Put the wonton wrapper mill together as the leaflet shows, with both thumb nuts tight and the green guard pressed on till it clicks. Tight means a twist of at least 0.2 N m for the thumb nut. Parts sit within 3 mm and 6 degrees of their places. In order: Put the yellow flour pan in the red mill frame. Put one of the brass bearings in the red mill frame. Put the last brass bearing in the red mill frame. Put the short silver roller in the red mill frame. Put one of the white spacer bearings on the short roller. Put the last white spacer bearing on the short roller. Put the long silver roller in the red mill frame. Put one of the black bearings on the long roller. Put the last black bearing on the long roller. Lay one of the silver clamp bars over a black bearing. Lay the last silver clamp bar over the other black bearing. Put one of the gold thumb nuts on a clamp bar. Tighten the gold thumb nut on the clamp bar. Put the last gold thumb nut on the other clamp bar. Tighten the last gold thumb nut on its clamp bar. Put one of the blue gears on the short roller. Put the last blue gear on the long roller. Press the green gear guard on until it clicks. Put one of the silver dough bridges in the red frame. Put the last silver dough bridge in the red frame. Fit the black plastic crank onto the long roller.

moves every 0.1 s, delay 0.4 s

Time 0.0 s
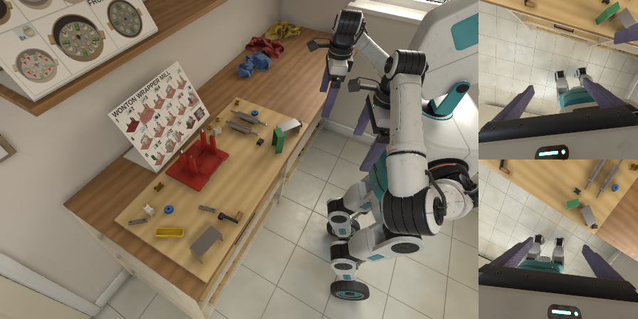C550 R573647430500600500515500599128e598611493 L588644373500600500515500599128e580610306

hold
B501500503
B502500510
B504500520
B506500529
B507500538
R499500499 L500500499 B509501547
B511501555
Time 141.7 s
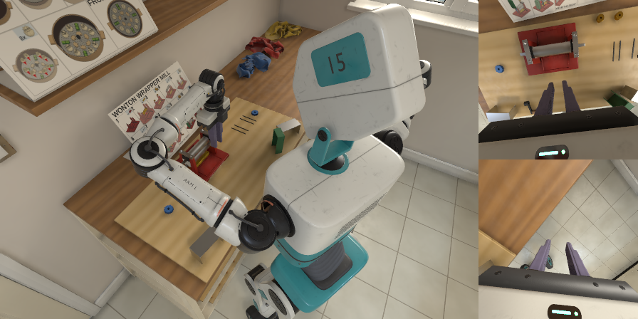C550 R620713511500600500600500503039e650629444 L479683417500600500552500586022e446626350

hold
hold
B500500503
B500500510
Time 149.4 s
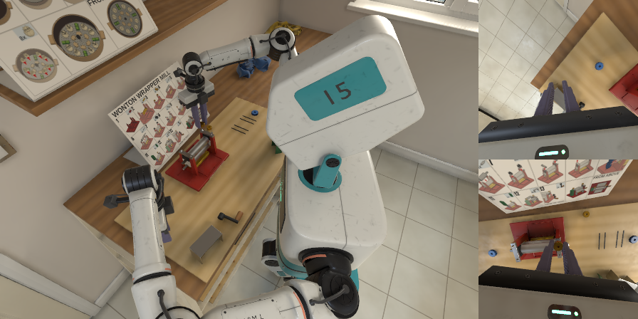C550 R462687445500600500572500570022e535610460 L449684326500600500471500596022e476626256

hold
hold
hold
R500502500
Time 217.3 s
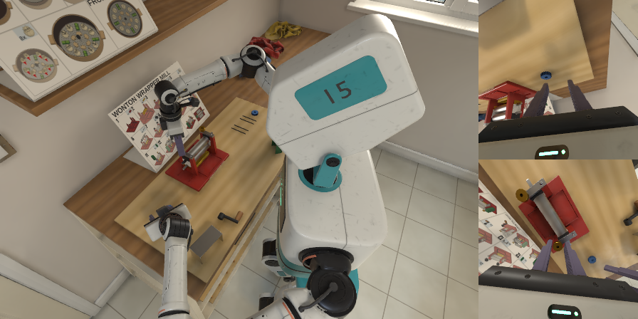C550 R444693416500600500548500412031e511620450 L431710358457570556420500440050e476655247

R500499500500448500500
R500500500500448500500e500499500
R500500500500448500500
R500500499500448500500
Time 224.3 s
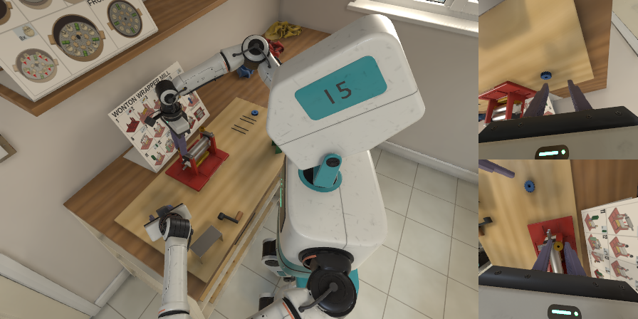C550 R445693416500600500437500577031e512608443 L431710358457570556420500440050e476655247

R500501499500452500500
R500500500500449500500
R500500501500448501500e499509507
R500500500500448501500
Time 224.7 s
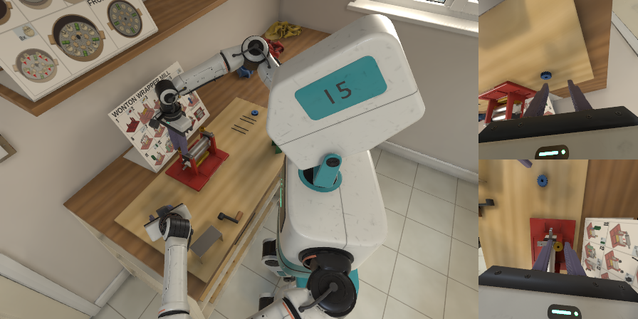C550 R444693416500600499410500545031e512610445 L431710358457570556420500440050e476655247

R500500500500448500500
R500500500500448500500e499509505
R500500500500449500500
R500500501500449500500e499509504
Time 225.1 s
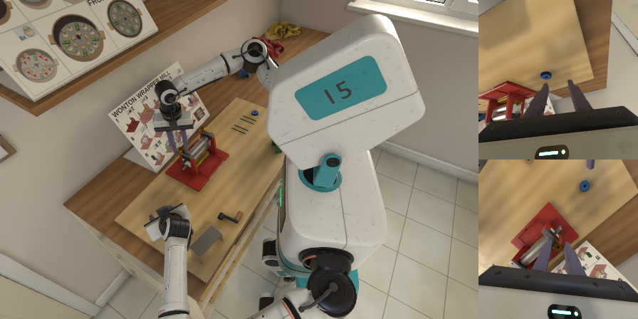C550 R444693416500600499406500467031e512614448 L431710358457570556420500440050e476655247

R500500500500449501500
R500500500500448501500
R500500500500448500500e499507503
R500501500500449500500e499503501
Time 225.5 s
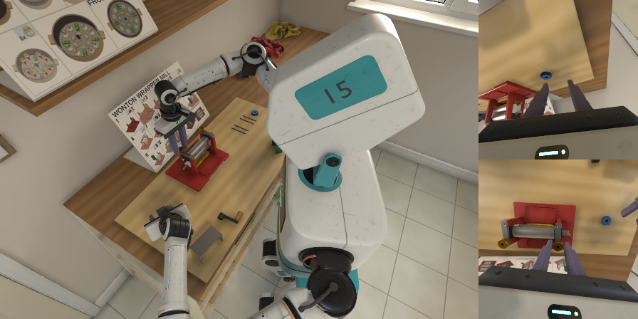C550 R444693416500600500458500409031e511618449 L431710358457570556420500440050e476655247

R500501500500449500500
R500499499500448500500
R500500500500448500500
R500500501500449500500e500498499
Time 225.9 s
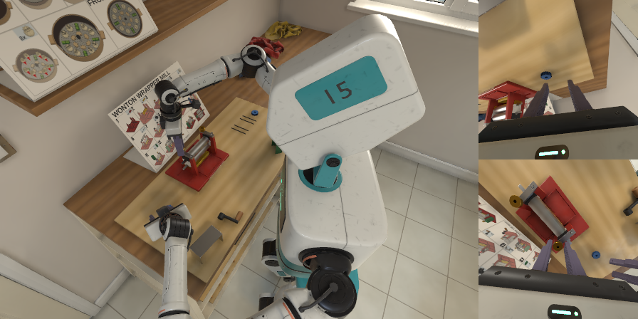C550 R444693416500600500526500403031e511620451 L431710358457570556420500440050e476655247

R500500500500449500500
R500500499500448500500
R500500500500448500500e500500500
R500500500500448500500
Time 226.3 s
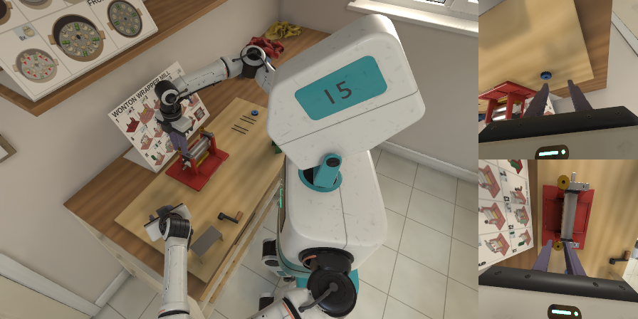C550 R444694416500600500591500460031e511620451 L431710358457570556420500440050e476655247

R500500500500448500500
R500500500500449500500e501497499
R500500500500449500500
R500500500500448500500
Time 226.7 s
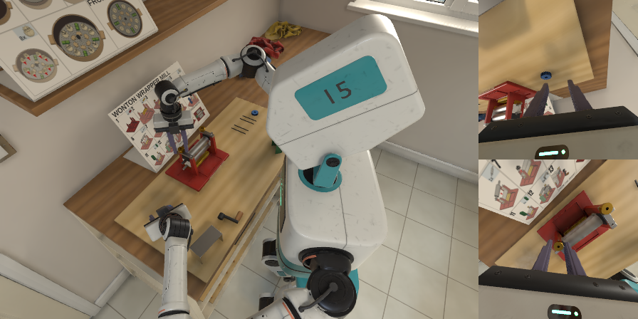C550 R444693416500600500593500538031e511620451 L431710358457570556420500440050e476655247

R500500500500450500500
R500500500500457500500
R500500500500466500500
R500500500500479500500e499505502
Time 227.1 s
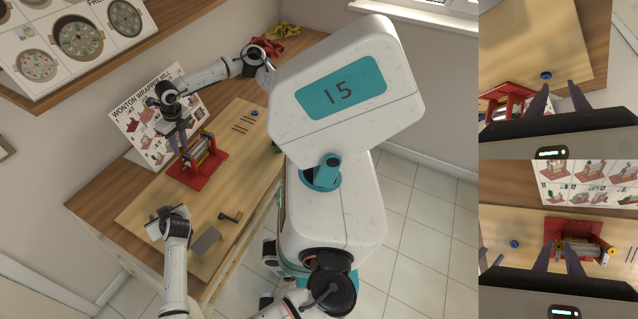C550 R444693416500600500538500593031e511620451 L431710358457570556420500440050e476655247

R500500500500490500500
R500500500500496500500
hold
hold
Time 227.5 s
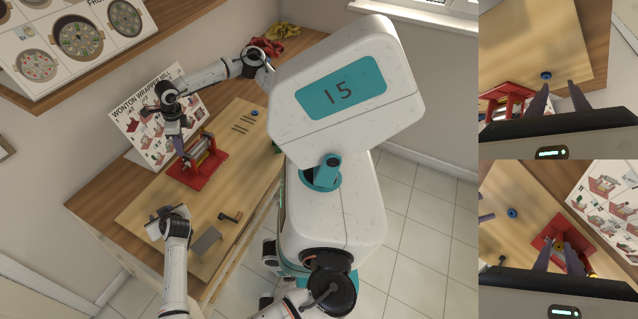C550 R444693416500600499487501599031e511622451 L431710358457570556420500440050e476655247

R500500500500500500484
hold
hold
hold
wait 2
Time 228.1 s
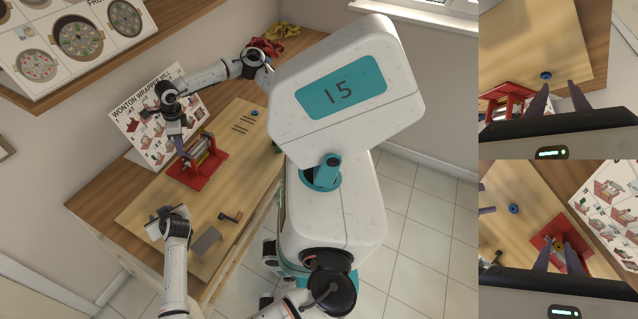C550 R444693416500600499483501599031e510622451 L431710358457570556420500440050e476655247

R500500499500504500500
R500500499500516500500
R500500499500530500500
R500500499500542500500e501496498
R500500499500549500500
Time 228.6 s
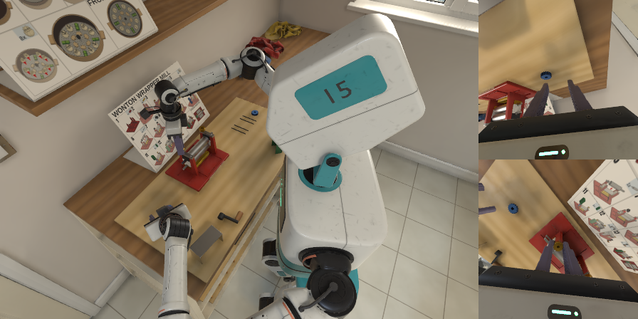C550 R444693416500600500484500599024e510622451 L431710358457570556420500440050e476655247

R500500499500552500500
R500500499500552500500e500494497
R500500499500552500500
R500500499500553500500
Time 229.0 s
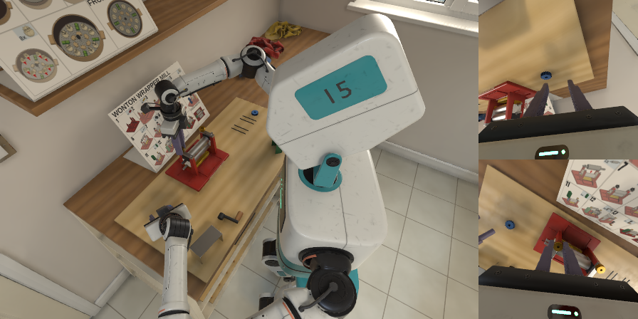C550 R444693416500600500534500594024e511620450 L431710358457570556420500440050e476655247

R500500499500553500500e500494496
R500500499499552500500
R500500499499552500500
R500500499500552500500
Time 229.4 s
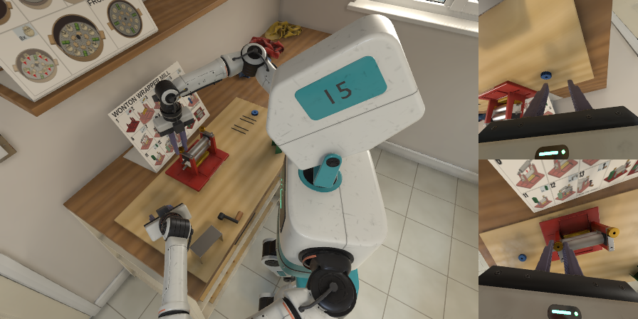C550 R444693416500600500587500550024e511617449 L431710358457570556420500440050e476655247

R500500499500552500500e500492495
R500500499500552500500
R500500499500552500500e500495496
R500500499499552500500e499501500
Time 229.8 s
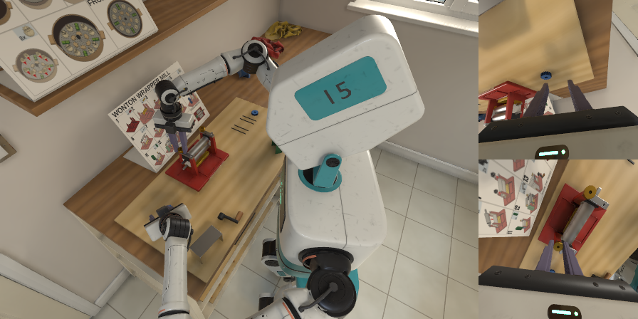C550 R444693416500600500592500462024e512613447 L431710358457570556420500440050e476655247

R500500499499552500500
R500501499500552500500e499501500
R500501499500552500500
R500501499499552500500e499501501
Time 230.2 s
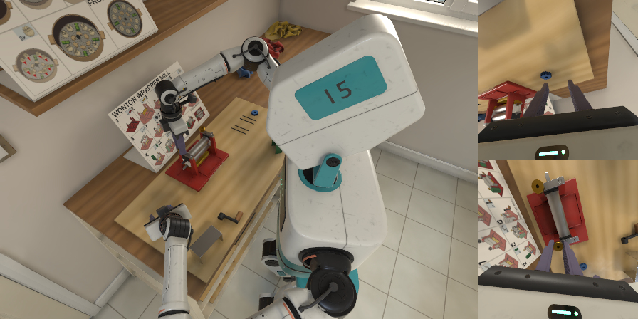C550 R444693416500600500537500407024e512611445 L431710358457570556420500440050e476655247

R500501499500552500500e499502501
R500501499499552499500e499504502
R500501499499552500500e500502501
R500501499500552500500e500500500
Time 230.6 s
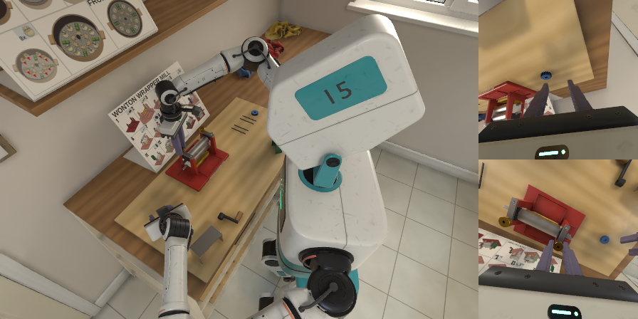C550 R444694416500600500468500405024e512610445 L431710358457570556420500440050e476655247

R500501499500552500500e499501500
R500501499500552500500
R500501501500552499500e499501500
R500501501500551499500e499502501
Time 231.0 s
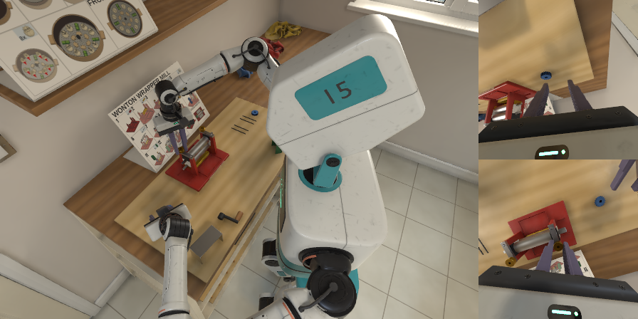C550 R444694416500600500409500458024e512610445 L431710358457570556420500440050e476655247

R500501501500544500500
R501501500500534500500
R501500500500518500500
hold
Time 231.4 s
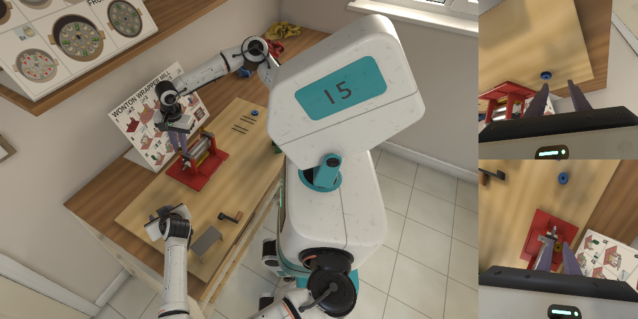C550 R444694416500600500411500545022e512610445 L431710358457570556420500440050e476655247

hold
R501500500500500500514
R501500500500500500509
hold
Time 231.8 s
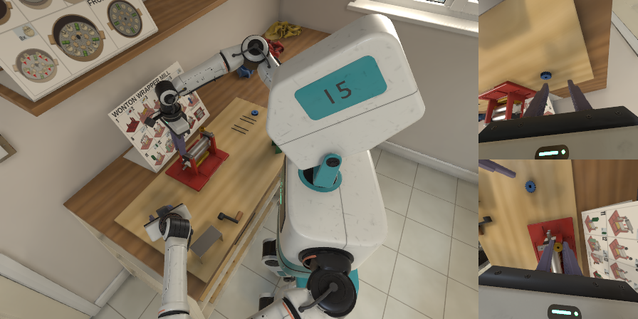C550 R444694416500600500436500577022e512608443 L431710358457570556420500440050e476655247

hold
R500500501500496500500
R500500500500484500500e499506504
R500500500500471500500
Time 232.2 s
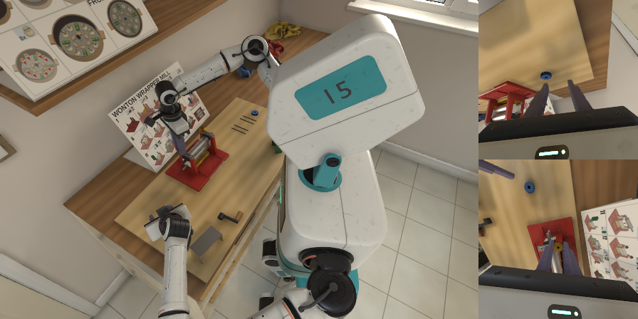C550 R444694416500600500437500577033e512608443 L431710358457570556420500440050e476655247

R500500500500460500500
R500500500500453500500e499510507
R500500500500450500500
R500501500500449500500
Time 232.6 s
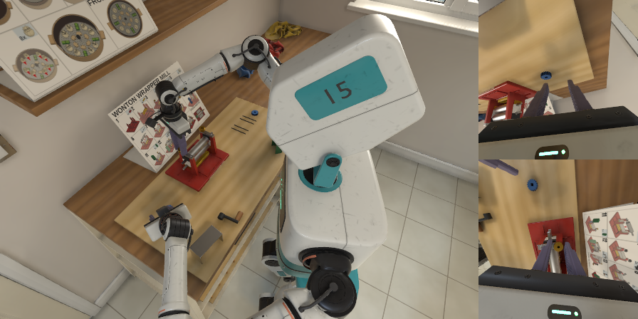C550 R444694416500600500424500565031e512610445 L431710358457570556420500440050e476655247

R500500500500450500500e499509505
R500500500500450500500
R499500501500450500500
R500500500500450500500e499508505
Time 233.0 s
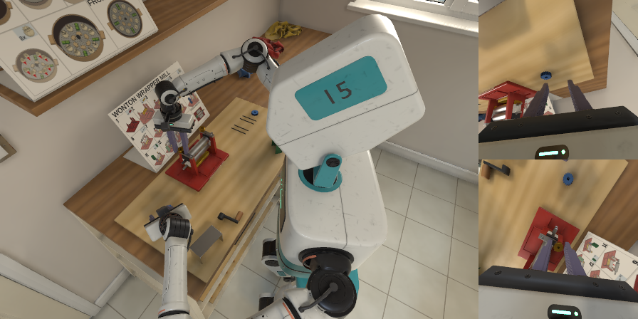C550 R444694416500600500400500499031e511613447 L431710358457570556420500440050e476655247

R500500500500449501500
R500501500499449501500
R500500499500450500500e499508503
R500500500500450500500
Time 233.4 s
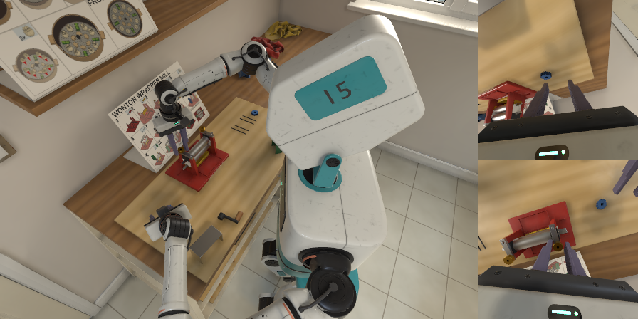C550 R444694416500600500430500429031e511617449 L431710358457570556420500440050e476655247

R500500501500450500500
R500500500500450500500e500498499
R500500499500449500500
R500500499500449500500
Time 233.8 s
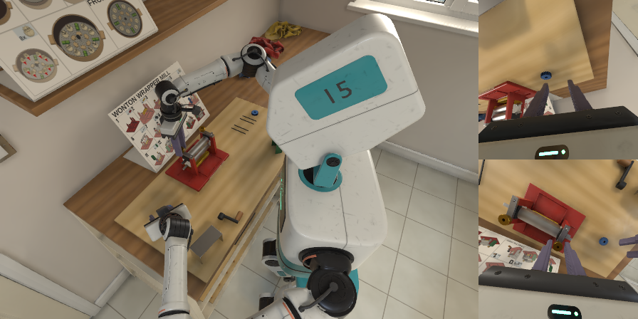C550 R444694416500600500500500400031e511620451 L431710358457570556420500440050e476655247

R500500501500450500500e500498499
R500500501500450500500
R500500500500450500500
R500500500500450500500e501499500
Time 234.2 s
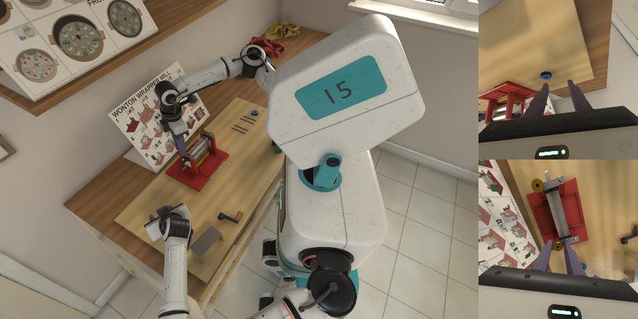C550 R444694416500600500571500429031e511620451 L431710358457570556420500440050e476655247

R500500500500449500500
R500500499500449500500
R500500500500450500500
R500500500500452500500e500498499
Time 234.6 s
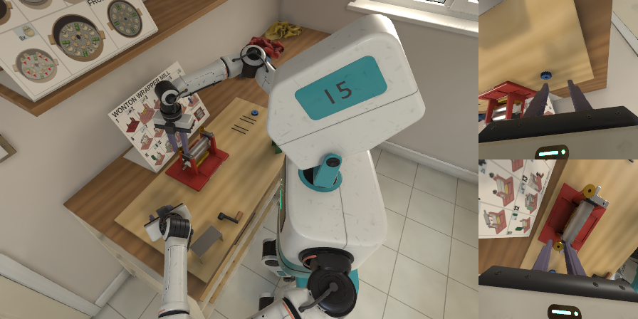C550 R444694416500600500600500499031e511620450 L431710358457570556420500440050e476655247

R500500500500458500500
R500500500500467500500
R500500500500479500500
R500500500500490500500
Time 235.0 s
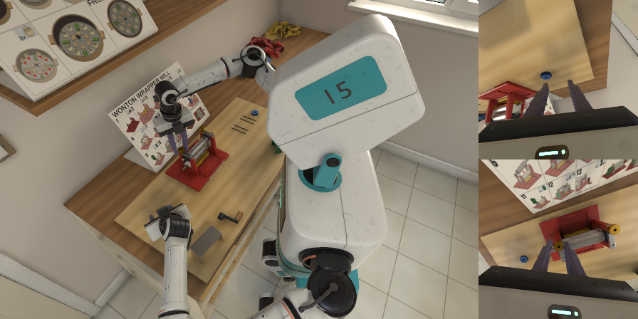C550 R444694416500600500572500569031e511620451 L431710358457570556420500440050e476655247

R500500500500496500500
hold
hold
R500500500500501500484
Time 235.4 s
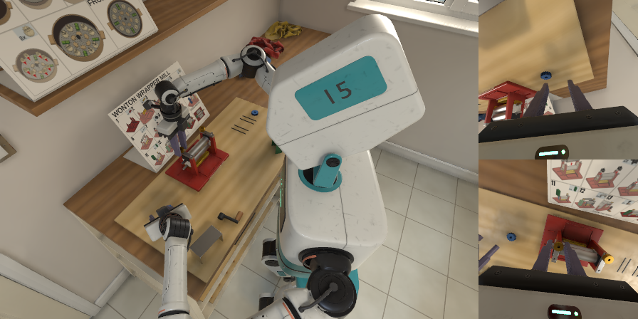C550 R444694416500600500537500593031e511620451 L431710358457570556420500440050e476655247

hold
R500500500500500500500
hold
hold
hold
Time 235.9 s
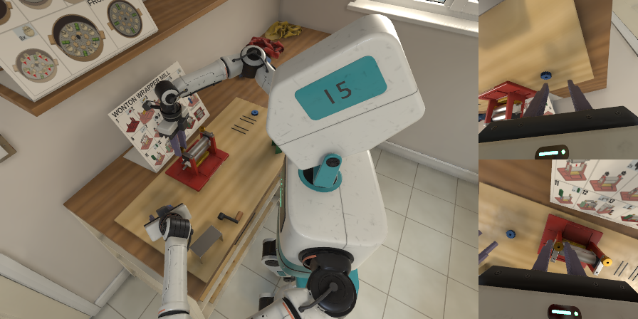C550 R444694416500600500535500594031e511620451 L431710358457570556420500440050e476655247

R500500499500503500500
R500500499500515500500
R500500499500529500500
R500500499500541500500e500497498
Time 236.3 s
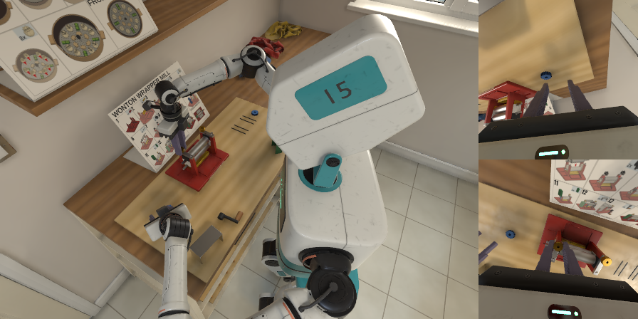C550 R444694416500600500535500594023e511620451 L431710358457570556420500440050e476655247

R500500499500549500500
R500500499500551500500
R500500499500551500500
R500500499500551500500e500495497
